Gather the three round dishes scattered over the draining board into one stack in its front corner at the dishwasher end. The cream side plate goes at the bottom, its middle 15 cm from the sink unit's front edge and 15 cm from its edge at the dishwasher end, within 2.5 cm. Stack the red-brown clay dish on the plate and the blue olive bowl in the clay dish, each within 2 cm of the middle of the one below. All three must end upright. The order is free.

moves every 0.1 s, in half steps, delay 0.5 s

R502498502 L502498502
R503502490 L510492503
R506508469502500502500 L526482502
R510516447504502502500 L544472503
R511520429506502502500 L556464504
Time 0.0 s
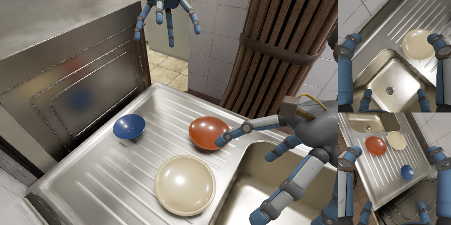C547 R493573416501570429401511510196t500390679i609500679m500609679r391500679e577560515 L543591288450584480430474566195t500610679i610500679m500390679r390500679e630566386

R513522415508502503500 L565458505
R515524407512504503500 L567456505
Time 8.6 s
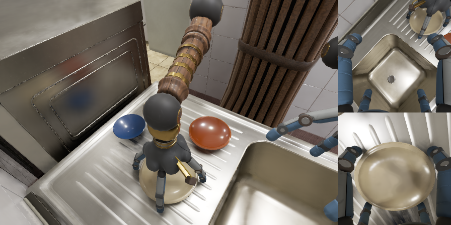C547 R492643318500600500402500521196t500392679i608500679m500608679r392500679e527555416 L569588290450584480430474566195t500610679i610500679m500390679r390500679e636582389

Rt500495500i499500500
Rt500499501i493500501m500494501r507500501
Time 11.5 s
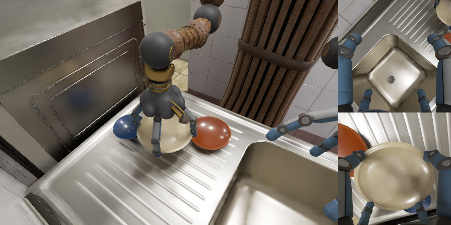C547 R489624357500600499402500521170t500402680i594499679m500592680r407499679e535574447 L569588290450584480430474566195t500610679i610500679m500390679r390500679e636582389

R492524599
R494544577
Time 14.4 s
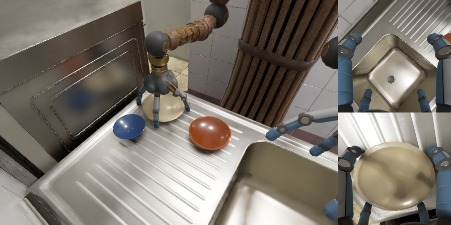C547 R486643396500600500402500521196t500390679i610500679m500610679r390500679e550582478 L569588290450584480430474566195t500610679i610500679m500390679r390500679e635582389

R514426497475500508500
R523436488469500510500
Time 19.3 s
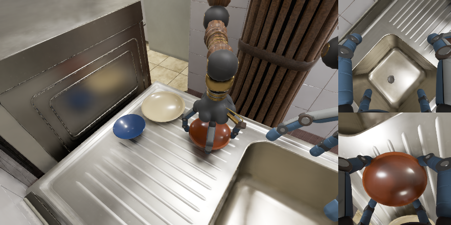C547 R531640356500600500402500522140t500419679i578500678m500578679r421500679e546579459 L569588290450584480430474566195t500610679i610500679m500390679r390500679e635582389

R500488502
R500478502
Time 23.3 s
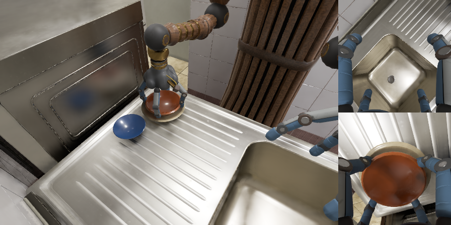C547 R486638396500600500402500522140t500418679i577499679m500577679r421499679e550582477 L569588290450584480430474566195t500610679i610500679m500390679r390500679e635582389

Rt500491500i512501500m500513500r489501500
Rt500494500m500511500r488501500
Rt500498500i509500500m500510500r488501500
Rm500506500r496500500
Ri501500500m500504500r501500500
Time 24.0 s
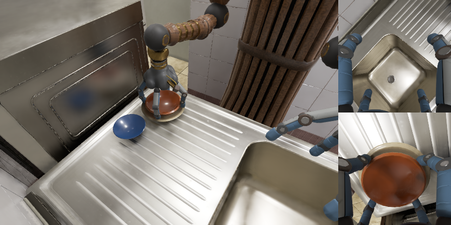C547 R486637396500600500402500522154t500410679i583500679m500584679r416500679e550582478 L569588290450584480430474566195t500610679i610500679m500390679r390500679e635582389

R502496502
R500482502m500501500
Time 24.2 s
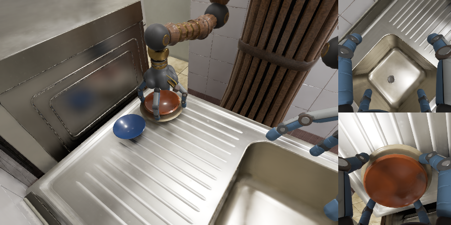C547 R486638396500600500402500522161t500410679i590500679m500590679r408500679e550582478 L569588290450584480430474566195t500610679i610500679m500390679r390500679e635582389

R500464502m500499500
R498446502498498502500m500498500
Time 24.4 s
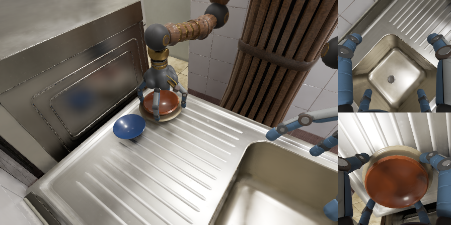C547 R486638396500600500402500522162t500410679i590500679m500591679r409500679e550582478 L569588290450584480430474566195t500610679i610500679m500390679r390500679e635582389

R498436500494498504500
R496436494487498511500
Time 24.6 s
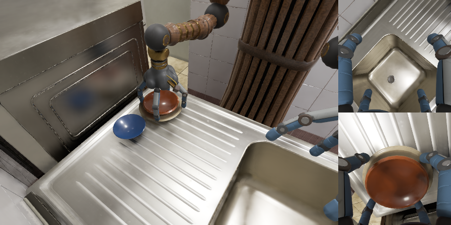C547 R487637396500600500402500522162t500410679i590500679m500592679r410500679e550582478 L569588290450584480430474566195t500610679i610500679m500390679r390500679e635582389

R489444491481496517500m500499500
R483456485477494520500
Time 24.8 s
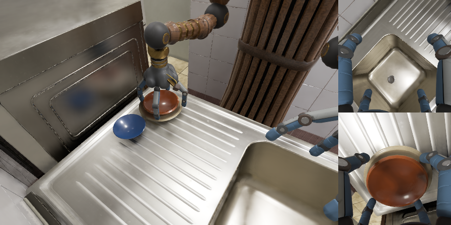C547 R486632396500600500402500522162t500410679i590500679m500592679r410500679e550582477 L569588290450584480430474566195t500610679i610500679m500390679r390500679e635582389

R476466480476494522500
R472478476478496522500
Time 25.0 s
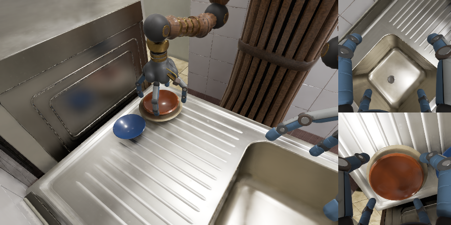C547 R486627396498600498402499521161t500410679i590500679m500591679r410500679e550582477 L569588290450584480430474566195t500610679i610500679m500390679r390500679e635582389

R468486470478494522500
R461494465479492520500
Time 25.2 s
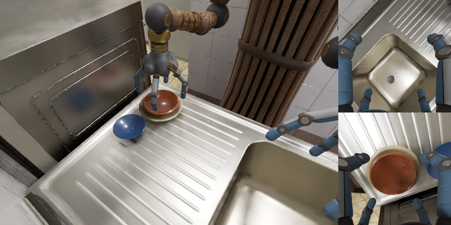C547 R485621395492599491402494520161t500410679i590500679m500590679r410500679e552582479 L569588290450584480430474566195t500610679i610500679m500390679r390500679e635582389

R455500459483492517500
R446506450491492513500
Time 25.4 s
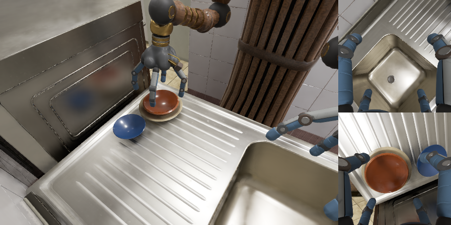C547 R482617392485597482402488518161t500410679i590500679m500590679r410500679e554582482 L569588290450584480430474566195t500610679i610500679m500390679r390500679e635582389

R440510445499492508500
R442512444502492504500
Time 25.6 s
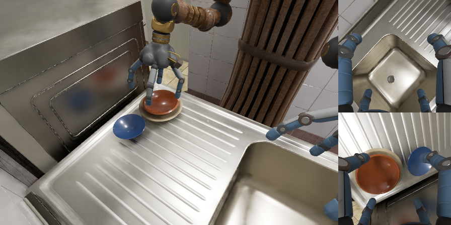C547 R477615387476593472403480517161t500410679i590500679m500590679r410500679e556582484 L569588290450584480430474566195t500610679i610500679m500390679r390500679e635582389

R448512452502492500500
R457512461502496500500
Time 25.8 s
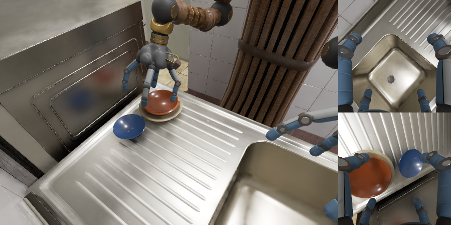C547 R472615382472590467404476515161t500410679i590500679m500590679r410500679e555582483 L569588290450584480430474566195t500610679i610500679m500390679r390500679e635582388

R468512470504498498500
R483508485
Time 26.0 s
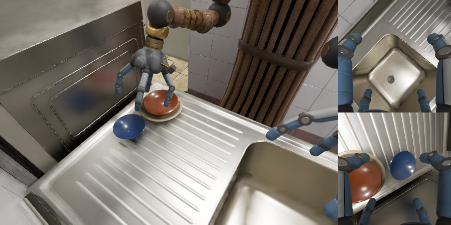C547 R466616377471590466404474513161t500410679i590500679m500590679r410500679e550582478 L569588290450584480430474566195t500610679i610500679m500390679r390500679e635582388

hold
R502500502
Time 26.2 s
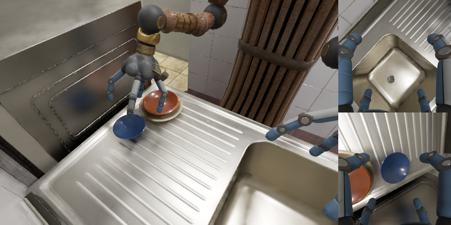C547 R460618371472590467404474510161t500410679i590500679m500590679r410500679e545581472 L569588290450584480430474566195t500610679i610500679m500390679r390500679e635582389

R502498502
R500502502t500502500i497500500m500497500r503500500
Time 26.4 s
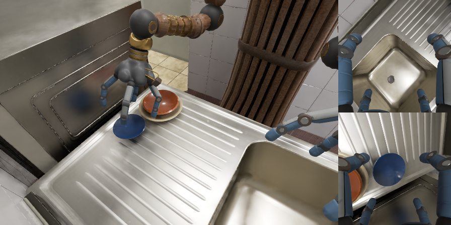C547 R457620368473591468404474508161t500410679i590500679m500590679r410500679e541580468 L569588290450584480430474566195t500610679i610500679m500390679r390500679e635582389

R498514498508500493500t500504500i495500500m500495500r505500500
R496528494517500485500t500504500i495500500m500495500r505500500
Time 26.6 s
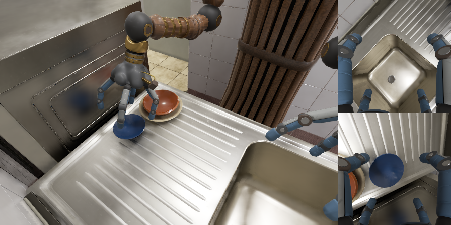C547 R456620367473591468404475508161t500410679i590500679m500590679r410500679e540580467 L569588290450584480430474566195t500610679i610500679m500390679r390500679e635582389

R493530492523500480500t500503500i495500500m500495500r505500500
R494530494527500480500t500502500
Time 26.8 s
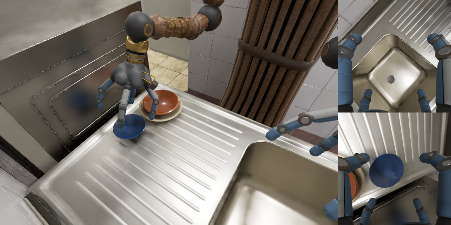C547 R456620367473591468404475508160t500410679i590500679m500590679r410500679e540580467 L569588290450584480430474566195t500610679i610500679m500390679r390500679e635582389

R494528494527500480500t500502500
R496528494524500478500t500503500
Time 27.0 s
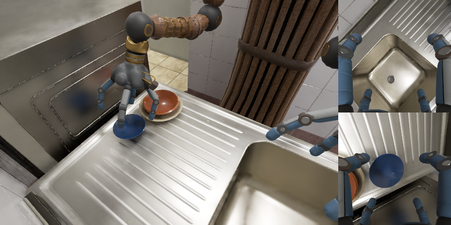C547 R456622367476593472403478507155t500413679i587500679m500587679r413500679e539580466 L569588290450584480430474566195t500610679i610500679m500390679r390500679e635582389

R498532496521500480500t500503500i492500500m500492500r508500500
R498536498517500487500t500501500i499500500m500499500r501500500
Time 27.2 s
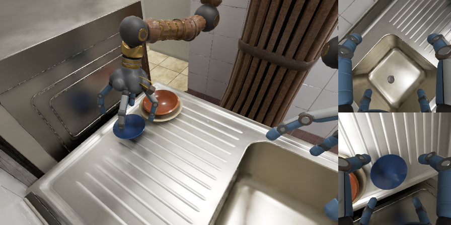C547 R455626366484597480401485506150t500414679i584500679m500584679r416500679e534578460 L569588290450584480430474566195t500610679i610500679m500390679r390500679e635582389

R500532500510500493500i501500500
R500524502
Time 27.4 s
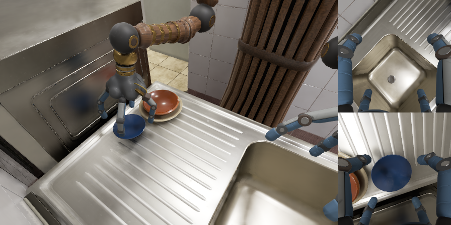C547 R455630365492599490400492504148t500416679i583500679m500583679r417500679e528575454 L569588290450584480430474566195t500610679i610500679m500390679r390500679e635582389

R500514504
hold
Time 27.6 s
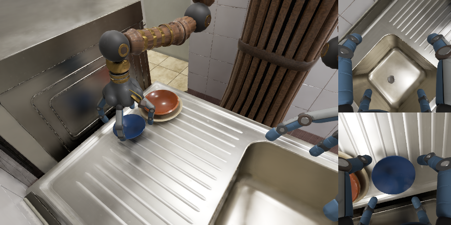C547 R454633365497600496400497504145t500417679i581500679m500582679r418500679e523572448 L569588290450584480430474566195t500610679i610500679m500390679r390500679e635582389

hold
hold
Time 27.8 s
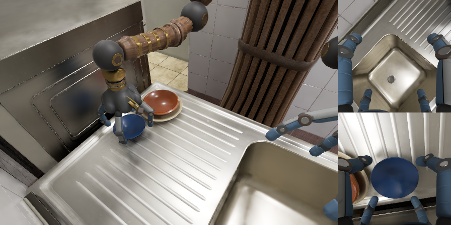C547 R454637365500600501400500504144t500417679i581500679m500581679r419500679e521570445 L569588290450584480430474566195t500610679i610500679m500390679r390500679e636582389

R500496500
R498494498
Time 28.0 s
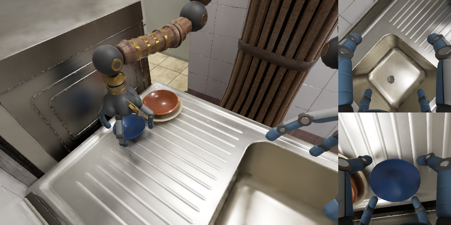C547 R454639365500600501400500504145t500417679i582500679m500582679r418500679e521570446 L569588290450584480430474566195t500610679i610500679m500390679r390500679e636582389

hold
hold
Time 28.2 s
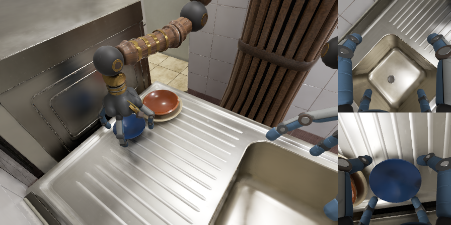C547 R454639365500600500400500504145t500417679i582500679m500582679r418500679e521570446 L569588290450584480430474566195t500610679i610500679m500390679r390500679e636582389

R502498502
hold
Rt500503500i497500500m500497500r503500500
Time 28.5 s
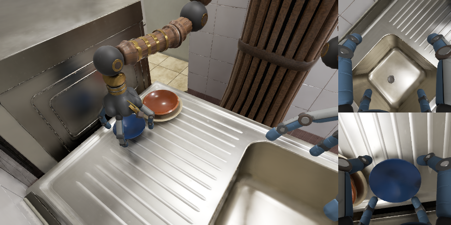C547 R454638365500600500400500504145t500417679i582500679m500582679r418500679e520570445 L569588290450584480430474566195t500610679i610500679m500390679r390500679e635582389

Rt500509500i492500500m500491500r509500500
Rt500512500i488500500m500488500r512500500
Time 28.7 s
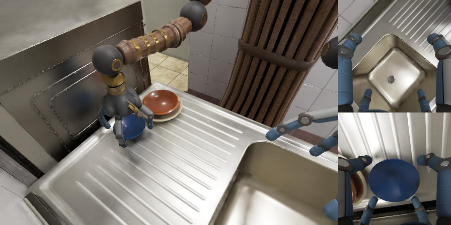C547 R454638365500600500400500504145t500417679i582500679m500582679r418500679e520570445 L569588290450584480430474566195t500610679i610500679m500390679r390500679e635582389

Ri488500500m500488500r512500500
Rt500505500i488500500m500488500r512500500
Rt500506500i489500500m500490500r510500500
Rt500499500i499500500m500499500r501500500
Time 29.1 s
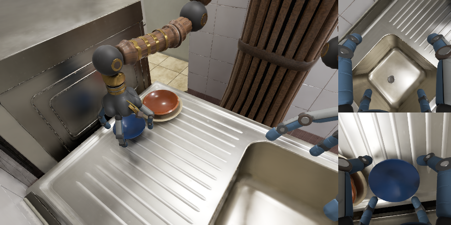C547 R454638365500600500400500504134t500423679i577500679m500576679r423500679e520570445 L569588290450584480430474566195t500610679i610500679m500390679r390500679e635582389

Rt500503499i495500499m500496499r505500499
R500496502i494500499m500495499r506500499
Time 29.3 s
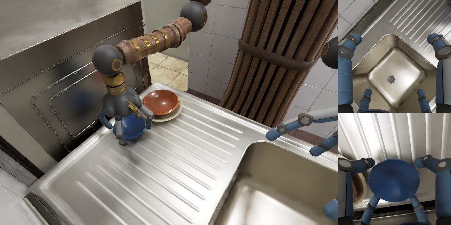C547 R454638365500600500400500504121t500429679i570500679m500569679r430500679e520570445 L569588290450584480430474566195t500610679i610500679m500390679r390500679e635582389

R500488502
R500478502t500503500
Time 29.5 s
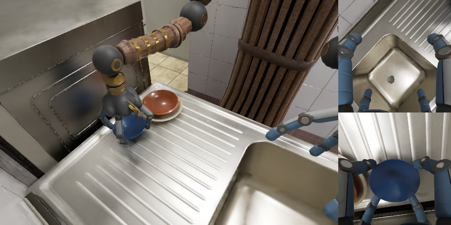C547 R454638365500600500400500504118t500430679i568500679m500567679r432500679e520570445 L569588290450584480430474566195t500610679i610500679m500390679r390500679e635582389

R500468502
R502460502
R500456502
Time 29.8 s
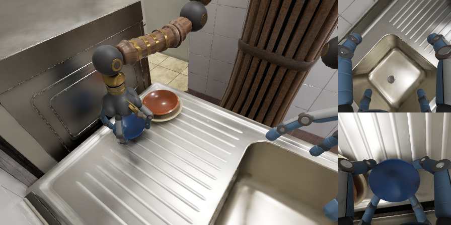C547 R454638365500600500400500504117t500430679i568500679m500567679r432500679e520570445 L569588290450584480430474566195t500610679i610500679m500390679r390500679e635582389

R500460502
R500474502
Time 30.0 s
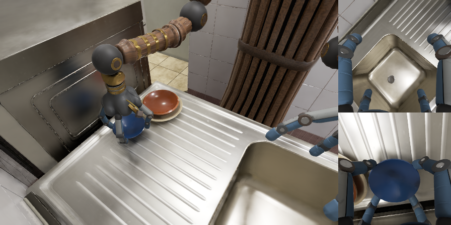C547 R454635365500600500400500504117t500430679i568500679m500567679r432500679e520570445 L569588290450584480430474566195t500610679i610500679m500390679r390500679e635582389

hold
hold
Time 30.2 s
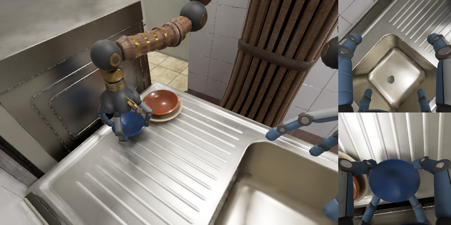C547 R454631365500600500400500504117t500430679i568500679m500567679r432500679e520570445 L569588290450584480430474566195t500610679i610500679m500390679r390500679e636582389

hold
R513486515
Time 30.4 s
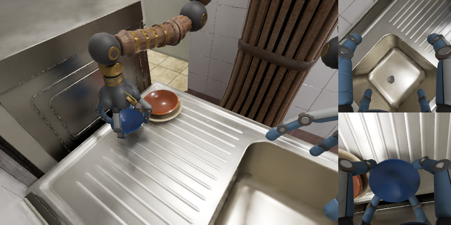C547 R454627365500600500400500504117t500430679i568500679m500567679r432500679e520570445 L569588290450584480430474566195t500610679i610500679m500390679r390500679e636582389

R528474530
R546470547
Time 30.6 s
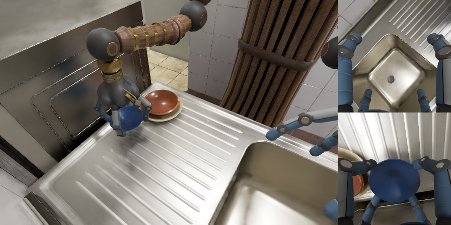C547 R454627365500600500400500504117t500430679i568500679m500567679r432500679e520569445 L569588290450584480430474566195t500610679i610500679m500390679r390500679e636582389

R556470556
R565476565
R572484573
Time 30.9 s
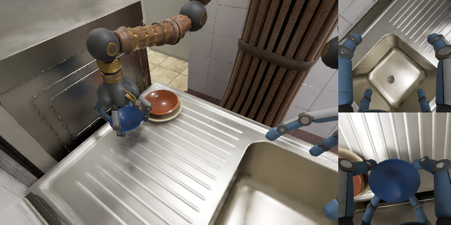C547 R454627365500600500400500504117t500430679i568500679m500567679r432500679e521570445 L569588290450584480430474566195t500610679i610500679m500390679r390500679e636582389

R574496575
R572504573
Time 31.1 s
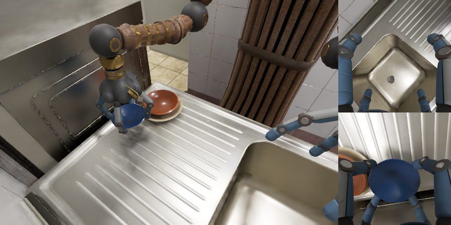C547 R458623368500600500400500504117t500430679i568500679m500567679r432500679e525573450 L569588290450584480430474566195t500610679i610500679m500390679r390500679e636582389

R563516563
R552528552
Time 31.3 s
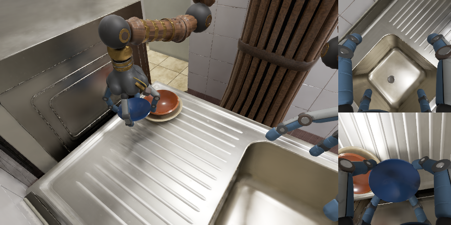C547 R465620375500600499400500504117t500430679i568500679m500566679r432500679e530576456 L569588290450584480430474566195t500610679i610500679m500390679r390500679e636582389

R535538535
R520542521r506499500
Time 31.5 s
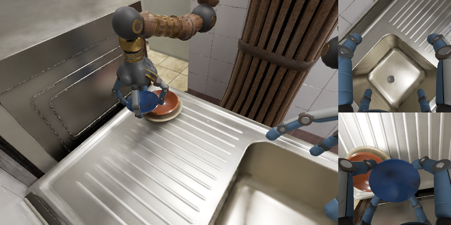C547 R475619385499600499400499504117t500430679i568500679m500566679r432500679e537579463 L569588290450584480430474566195t500610679i610500679m500390679r390500679e635582389

R509536509
R502524504
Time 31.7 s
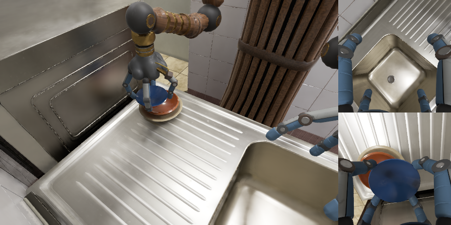C547 R482621392499600499400499504117t500430679i568500679m500566679r432500679e544581471 L569588290450584480430474566195t500610679i610500679m500390679r390500679e635582389

R500510502
hold
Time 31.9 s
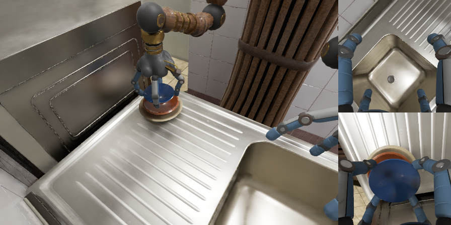C547 R485624395500600500400500504117t500430679i568500679m500566679r432500679e548581475 L569588290450584480430474566195t500610679i610500679m500390679r390500679e635582389

hold
Ri496500500m499497500r505499500
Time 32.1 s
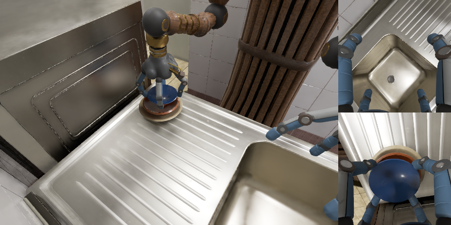C547 R487629397500600500400500504117t500430679i568500679m500566679r432500679e549582477 L569588290450584480430474566195t500610679i610500679m500390679r390500679e635582389

R500494502t500501500i499500500m500499500r502500500
R500492502t500499500i501500500m500501500r499500500
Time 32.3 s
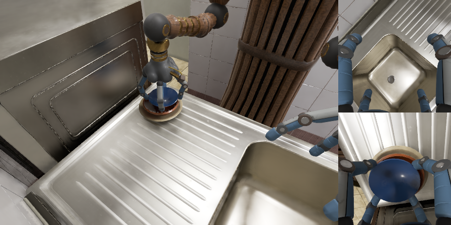C547 R487631397500600500400500504117t500430679i568500679m500566679r432500679e549582477 L569588290450584480430474566195t500610679i610500679m500390679r390500679e635582389

R500490500t500498500i501500500m500501500r499500500
R500488502t500498500i502500500m500502500r498500500
R500484502t500497500i503500500m500503500r498500500
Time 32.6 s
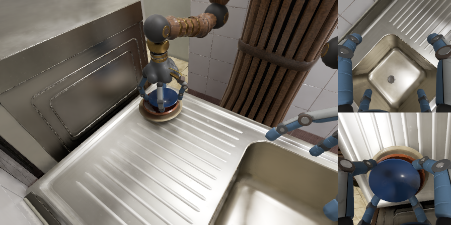C547 R487631397500600500400500504117t500430679i568500679m500566679r432499679e549582477 L569588290450584480430474566195t500610679i610500679m500390679r390500679e635582389

R500480502t500495500i507500500m500507500r493500500
R502474502t500490500i512500500m500513500r488500500
